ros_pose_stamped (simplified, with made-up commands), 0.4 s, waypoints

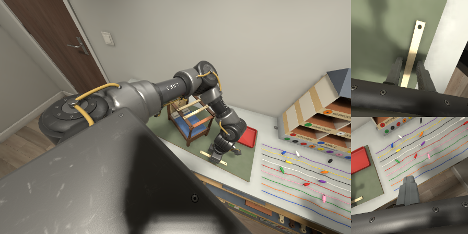R 488 -321 1095, 57 6 -82, 9 -100 -1, 0. L 427 81 823, 0 0 -100, -95 -30 0, 30. Base. Head 46 53. Camera 102 53 1532, 42 43 -80, 72 -69 0
right_pose: {position: {x: 0.4883, y: -0.3210, z: 1.0953}, orientation: {x: -0.953, y: -0.044, z: -0.301, w: 0.018}}
right_gripper: {position: 0.0000}
left_pose: {position: {x: 0.4269, y: 0.0806, z: 0.8233}, orientation: {x: 0.808, y: -0.590, z: -0.001, w: 0.001}}
left_gripper: {position: 0.0297}
base: {forward: 0.0000, left: 0.0000, turn_left: 0.000}
head: {pan: 0.804, tilt: 0.926}

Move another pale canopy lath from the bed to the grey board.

right_pose: {position: {x: 0.4884, y: -0.3207, z: 1.0954}, orientation: {x: -0.953, y: -0.044, z: -0.301, w: 0.018}}
right_gripper: {position: 0.0002}
left_pose: {position: {x: 0.4345, y: 0.1211, z: 0.9566}, orientation: {x: 0.902, y: -0.432, z: 0.001, w: 0.000}}
